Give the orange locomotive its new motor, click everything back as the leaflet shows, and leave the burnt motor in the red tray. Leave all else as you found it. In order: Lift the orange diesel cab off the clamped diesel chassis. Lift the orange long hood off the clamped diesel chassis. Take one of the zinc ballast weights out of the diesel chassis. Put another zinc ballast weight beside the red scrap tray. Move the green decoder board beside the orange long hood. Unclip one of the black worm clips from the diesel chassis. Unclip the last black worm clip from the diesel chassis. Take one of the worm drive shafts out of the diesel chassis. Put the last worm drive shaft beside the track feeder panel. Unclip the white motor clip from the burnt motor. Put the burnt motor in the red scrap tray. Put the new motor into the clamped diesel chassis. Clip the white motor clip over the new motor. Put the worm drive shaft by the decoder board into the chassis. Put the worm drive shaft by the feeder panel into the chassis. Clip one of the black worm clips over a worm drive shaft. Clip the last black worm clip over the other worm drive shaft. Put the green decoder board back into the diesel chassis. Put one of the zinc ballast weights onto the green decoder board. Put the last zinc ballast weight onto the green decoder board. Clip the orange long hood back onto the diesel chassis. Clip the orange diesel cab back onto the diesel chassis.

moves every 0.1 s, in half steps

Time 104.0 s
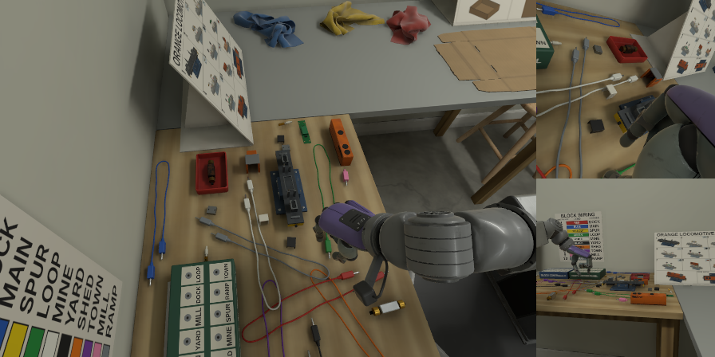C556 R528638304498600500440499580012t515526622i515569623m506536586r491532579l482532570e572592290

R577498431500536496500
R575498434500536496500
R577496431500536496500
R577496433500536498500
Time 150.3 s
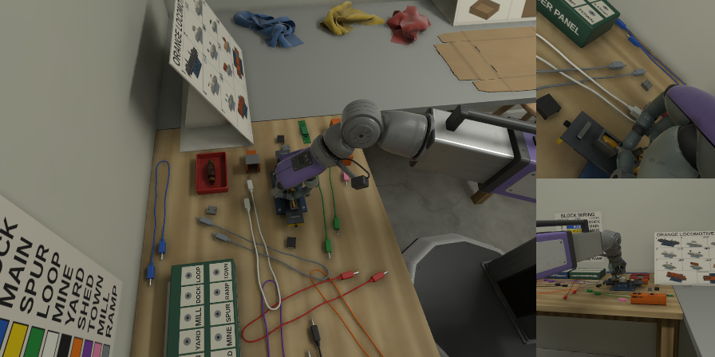C556 R511650339500600500401500485000t518539603i520554602m507532573r492529566l483531558e562602341

hold
R502500502500498500500i500498499
Rt500501500i500499500r500500499
R502500502500498500500t500499500i500501500r500500501
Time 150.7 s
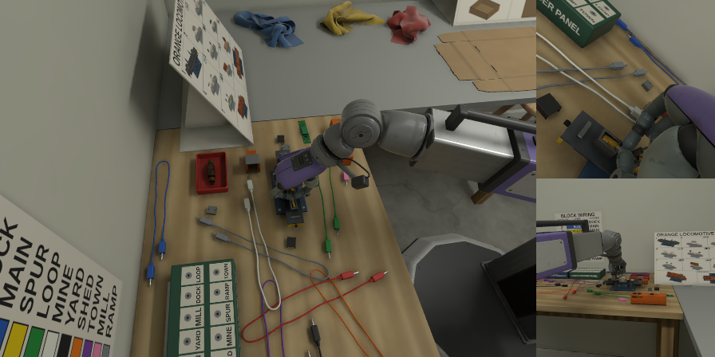C556 R511650339500600500401500484000t518539603i519555603m507533572r492529566l483531558e562602341

Rr499500500
Rt500499500i500501500r500500499
Rt500498500i500502500r500500499
Rt500496502i499503501
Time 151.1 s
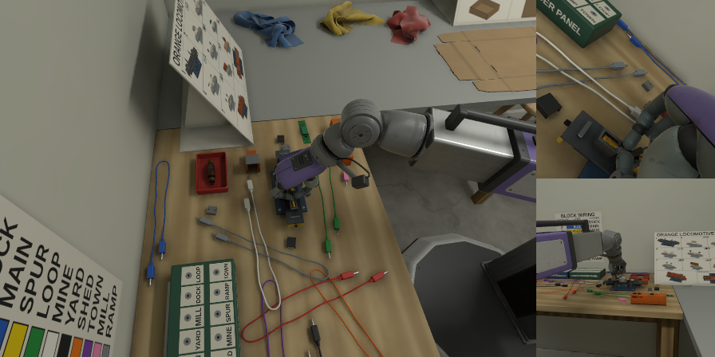C556 R511650339500600500401500484000t518537603i520556602m507533572r492529567l483531558e562602341

R502496502t499492501i499508502m500501503r500500503l500500502
R502476502t499489499i498510502m499502507r499501505l500499506
R501456508t499489500i498510502m499502508r499501505l500500505
R499458540t500495500m499502506r499502505l500500506
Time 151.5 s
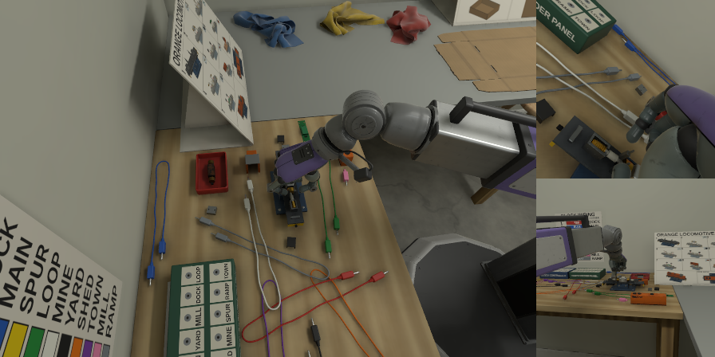C556 R511645341500600500401500484010t517525604i518567605m506534580r491530572l483531563e562598342

R498472578500502500500t500499501m500501503r500501503l500500505
R498486602500504500500m500501503r500501503l500500505
R497496611500504500500t500501500i500501500m500501503r500500502
R497502613500504500500m500501503r500500502
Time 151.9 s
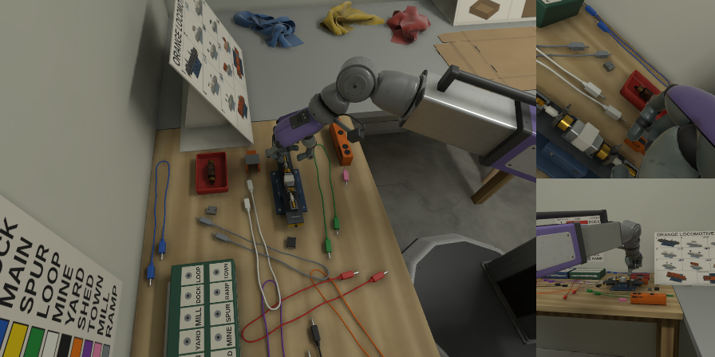C556 R510642359500600500401500486012t517526604i517569605m506535583r491531576l482531568e561595358

R497502613500504500500m500501503r500500502l500501502
R499500612500504500500
R499504606502504500500m500500502
R499524584l500501501
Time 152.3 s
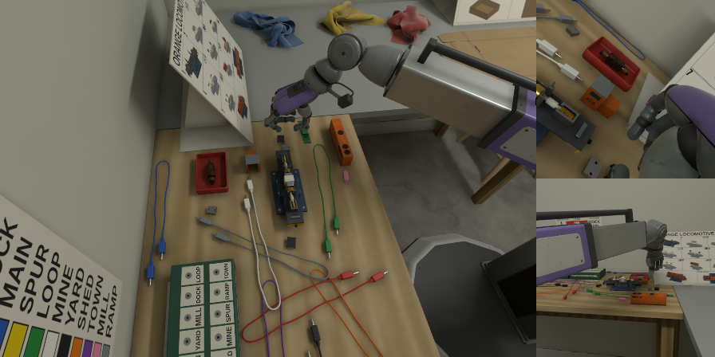C556 R509644385500600500401500489012t517526604i517570605m506536586r491531578l482531569e559596378

R499546560m500500501l500501501
R501550532500502500500l500501501
R501542510
R502522500
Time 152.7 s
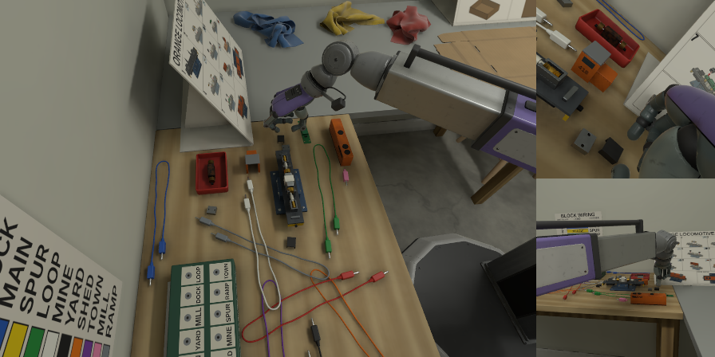C556 R509654391500600500401500489012t517526604i517570605m506536586r491531578l482532570e558604385

hold
R502498498
hold
R500500498500502500500
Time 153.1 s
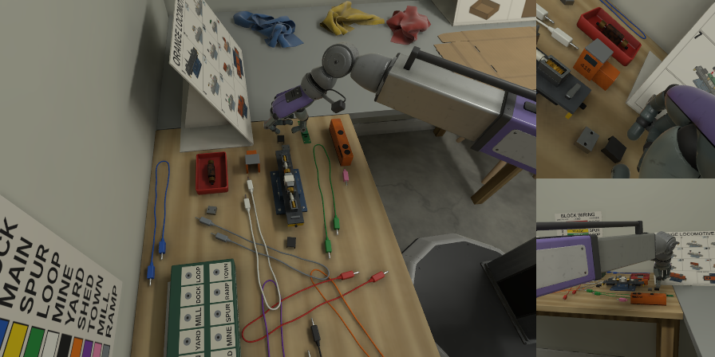C556 R509654390500600500401500490012t517526604i517570605m506536586r491531578l482532570e558605384

R490514499500512502500
R484528497500522502500
R488534497500518500500
R494530497
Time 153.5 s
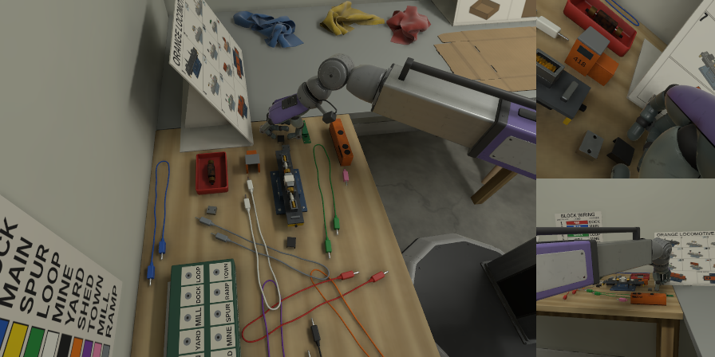C556 R507660390500600500400500501012t517526604i517570605m506536586r491532578l482532570e557609382

R498518498
hold
hold
Rt500502500i500499501
Rt500505500i500496500
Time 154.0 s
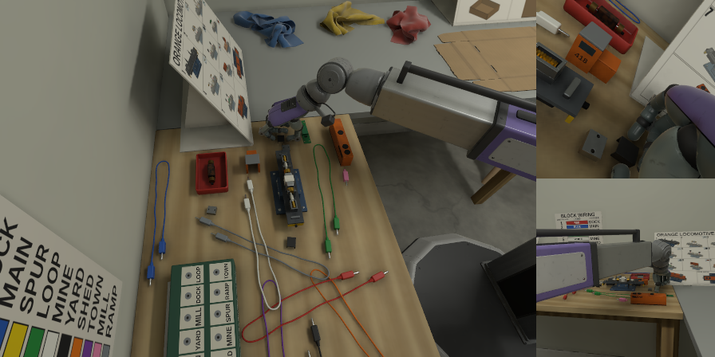C556 R506661390499600500400499501011t517527604i517569605m506536586r491532578l482532570e556611381

R502504500
Ri500496500
Rt500502500i500496500
hold
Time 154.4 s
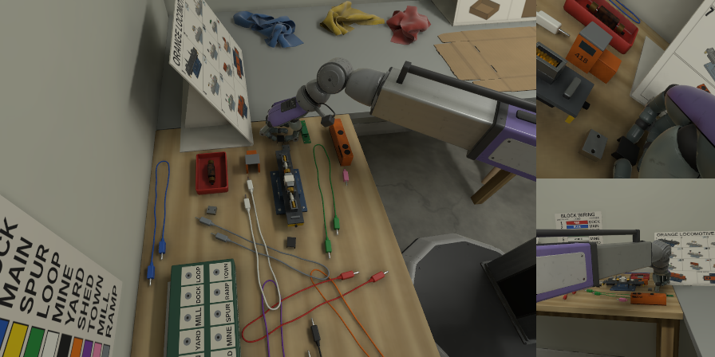C556 R506661390499600500400499501004t517531604i518564604m506536586r491532578l482532570e556611381

Rt500502500i500496500
Rt500502500i500496500
Rt500499500i500500501
Rt501502498i501497499m500500499r500499498l501500499
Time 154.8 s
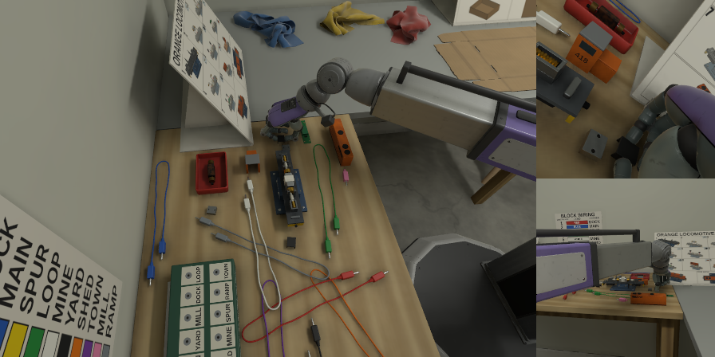C556 R506661390500600500400500501003t517532604i518563604m506536586r491532578l482532570e556611381

Rt501507496i501494497m500498496r500499496l501499496
Rt501510495i501491495l502499496
R502498500i501492496m500498496r500499496l502499496
R502478500t501510496i502491496m500498496r500499496l501499496
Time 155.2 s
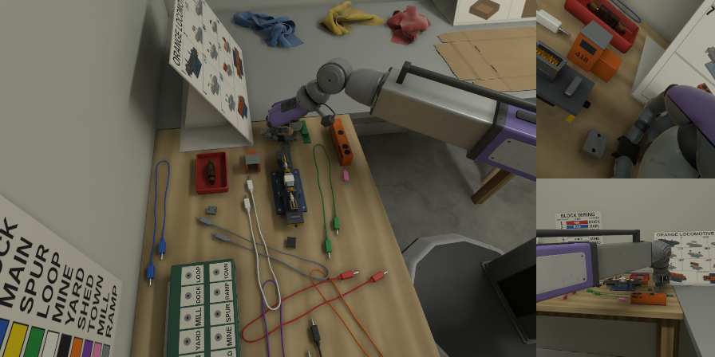C556 R506661390500600500400500501000t518533603i519561603m507534582r492530575l483531565e556611381

R502454498m500498496r500499496l501499496
R501430494m500499496r500499496l501499496
R503420484500498500500i501491496m500499496r500499496l501500496
R504426453500494500500m500499496r500499496
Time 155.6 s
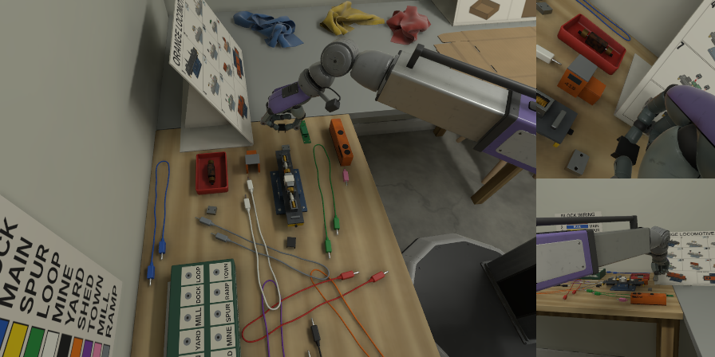C556 R507649388500600500400500501000t518533604i519561603m507533578r492529571l484530561e557600380

R506440425500492500500m500499496r500499496l500500498
R506448407500490500500m500499496r500499496l500500498
R508456407500490500500
R506498431500492500500m500500497r500500496l500501499
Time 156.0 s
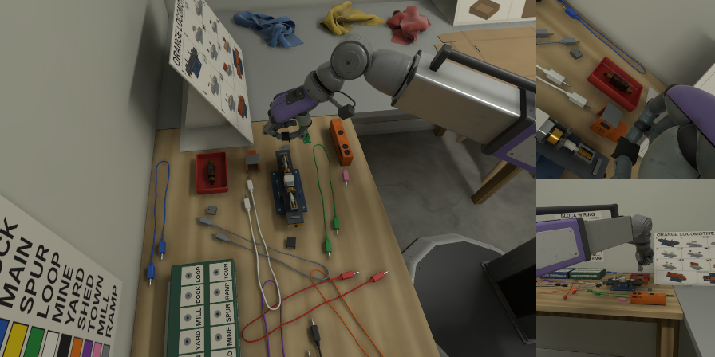C556 R508638371500600500400500494000t518533604i518561604m507531573r492528567l484530557e558591366

R503542462
R501556486
R501544494m500501498r500501498
R502522500
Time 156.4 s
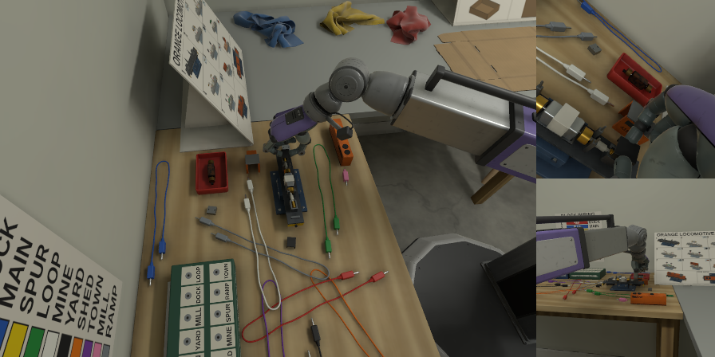C556 R508647366500600500400500492000t518533604i518561604m507532571r492528565l483531556e559599362

hold
hold
hold
R500478500
R500458502
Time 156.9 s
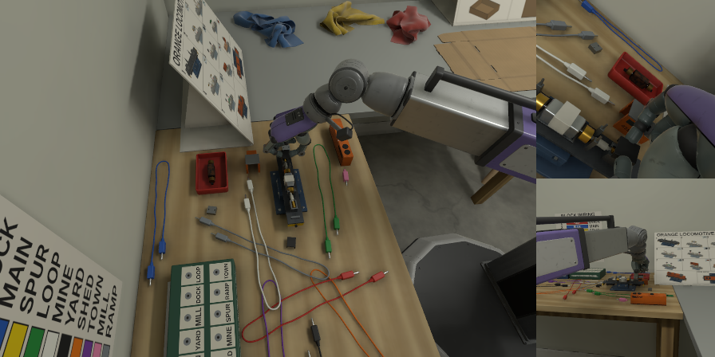C556 R508646366500600500400500492000t518533604i518561604m507532569r492529564l483531556e559599362

R501448512496500498500
R500452526492502499500
R496484554486506499500
R496520579482510498500
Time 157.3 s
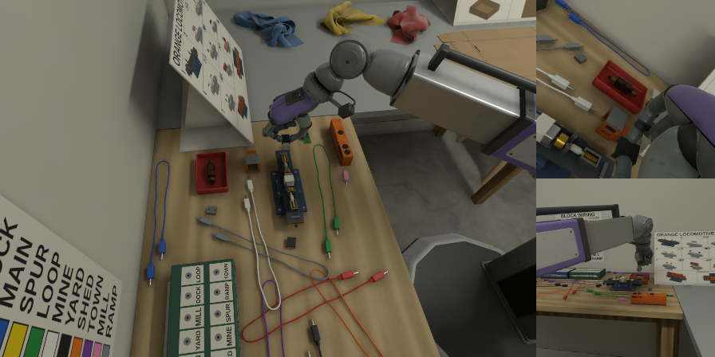C556 R508638372501600495400500494000t518533604i518561604m507532569r492529564l483531556e558592369

R494542593478512498500
R495548587478510498500
R497560562484508499500
R501568532
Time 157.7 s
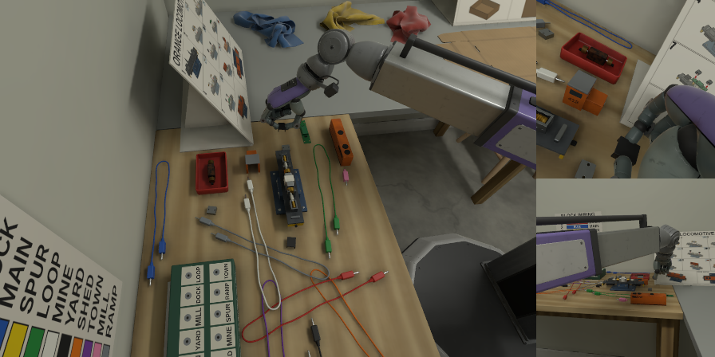C556 R506649388501598480400502501000t518533604i518561604m507532569r492529564l483531556e555602388

R501560512498502500500
R500544502
R502532500
R502522498
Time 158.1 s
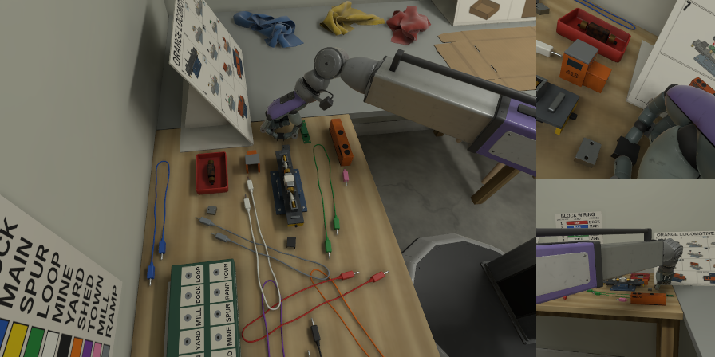C556 R506659390501598478400502502000t518533604i518561604m507532569r492529564l483531556e555611390

R502512500
hold
hold
R502500500502498500500t500505498i501495498
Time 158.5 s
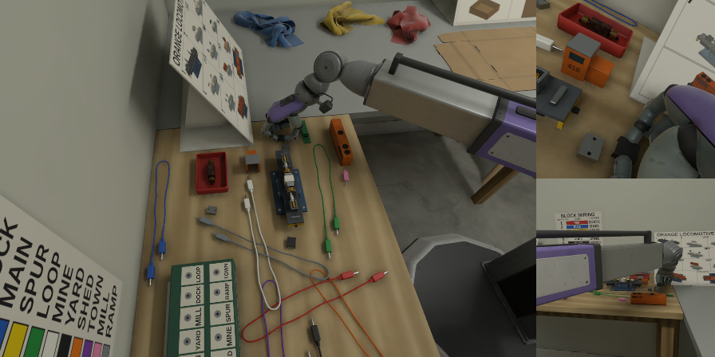C556 R506661390501598479400502502000t518534604i518562604m507532569r492529564l483531556e555612390

Rt499500500i500499500r500500499
R500500500500498500500t500499500i500501500r500500499
Rr499500500
Rt500499500i500501500r499500500
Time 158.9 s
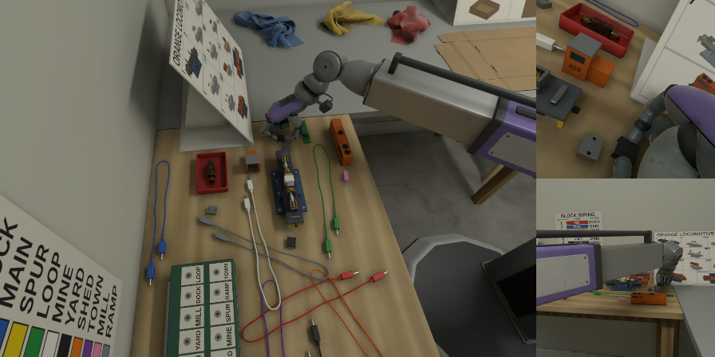C556 R506661390502598479400502501000t518533604i518563604m507532569r492529565l483531556e555612390

Rt500498500i500501500r500500499
Rt499494501i499505501m500500501r501500500l500500501
R502496500t499492502i499507501m500501508r500500503l500500502
R502478500t499492502i499508501m500502509r500499506l500500509
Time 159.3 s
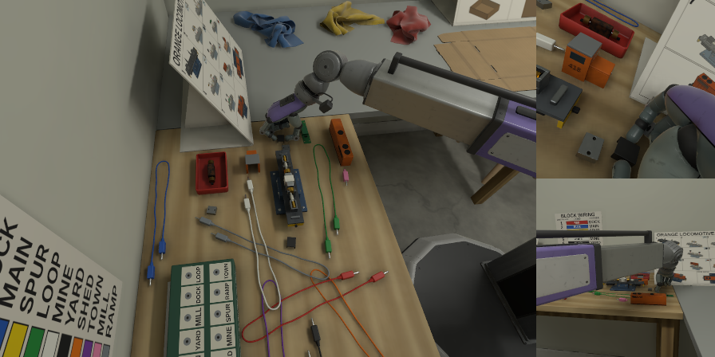C556 R506661390502598479400502501007t517528605i518567604m507532571r493529566l483531557e555612390

R502462500t500495499i499506501m500502509r499502509l500499509
R504456498506500501500t500500499i500501501m500503509r499502507l499501509
R508460497514500501500t500502499i500498500m499502507r499502505
R512474497522500502500m499502506r500501503l500502504
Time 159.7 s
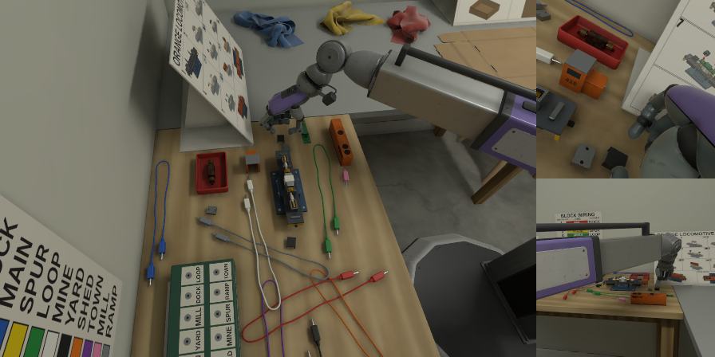C556 R507653390501599484400501501014t517524604i517571605m507535583r491531575l482531567e556605388

R514488497528500502500m500501503r500501502
R512502497522500502500t500501500l500501502
R508510499514500501500m500500501r500500501l500500502
R504510500
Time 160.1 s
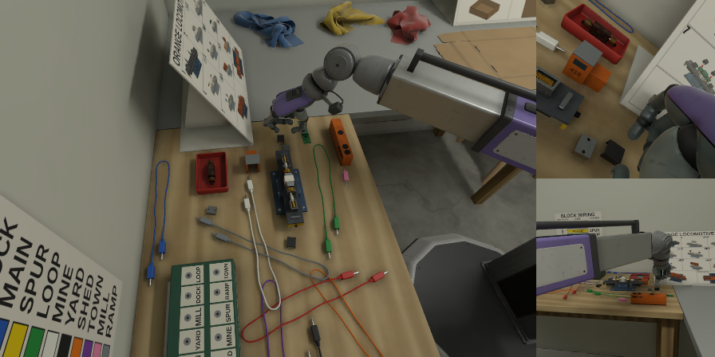C556 R509653390500600499400500501012t517526604i517570605m507536586r492531578l482532570e559604382

hold
hold
hold
R492514499500498500500
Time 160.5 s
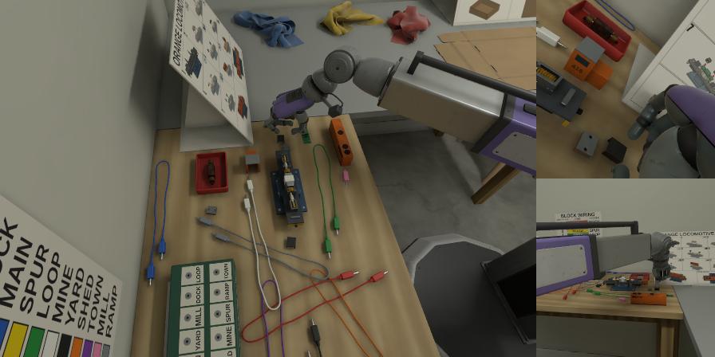C556 R509654390500600500400500501012t517526604i517570605m506536587r492531578l482532570e559605381

R482530499
R484536501
R494530500
R500516500
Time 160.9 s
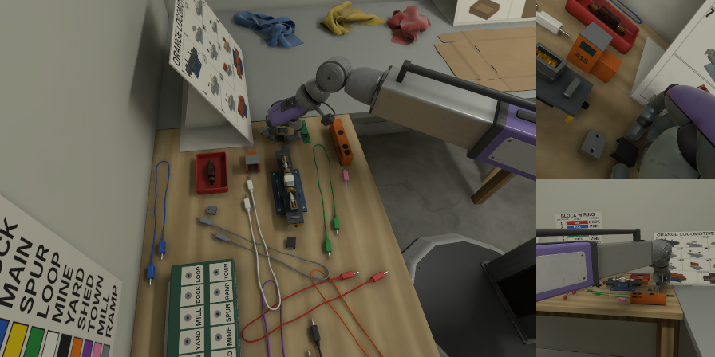C556 R506661390500600500400500500012t517526604i517570605m506536587r492531578l482532570e556611382

hold
Ri500500501
hold
Rt500501500i500499501
Rt500505500i500496501
R502504500
Ri500496500
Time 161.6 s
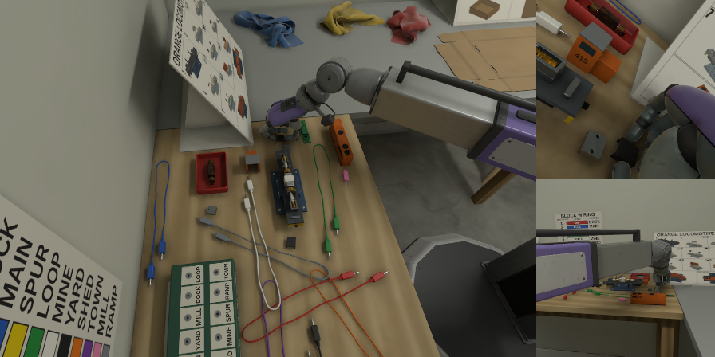C556 R506661390500600500400500500008t517529604i518568605m506536587r492531578l482532570e556611382

Rt500502500i500496500
Ri500496500
Rt500502500i500496500
Rt500502500i500496500
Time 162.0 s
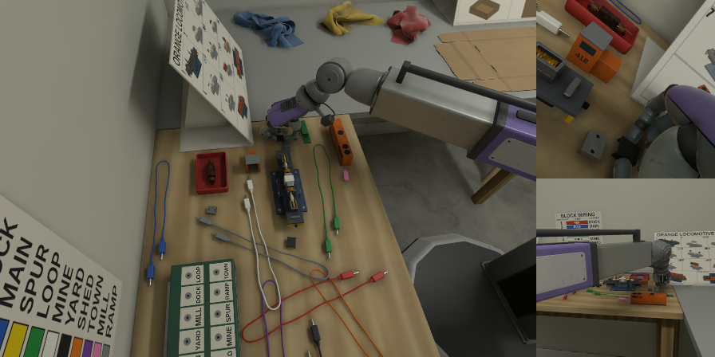C556 R506661390500600500400500500003t517532604i518564604m506536587r492531578l482532570e556611382

Rt500500499i500500501
Rt501502498i501497499m500500499r500500498l501500499
Rt501507496i501493496m500498496r500499496l501499497
Rt501509495i502490495l502499496
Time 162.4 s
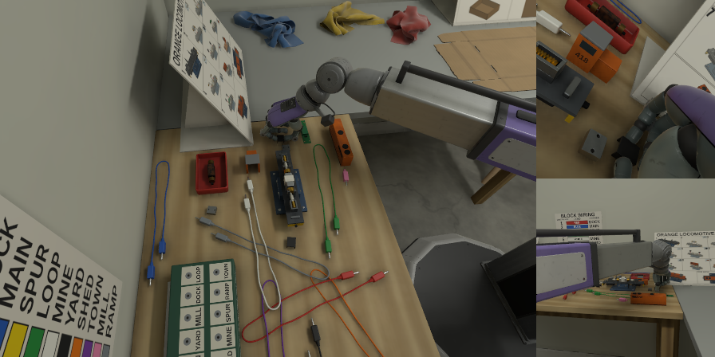C556 R506661390500600500400500500001t518533603i519562604m506536585r492531577l482532569e556611382

R502498500m500498496r500499496l502499496
R502478500t501510496i502491496m500498496r500499496l502500496
R502454498m500498496r500499496l501499496
R503430494m500499496r500499496l501499496
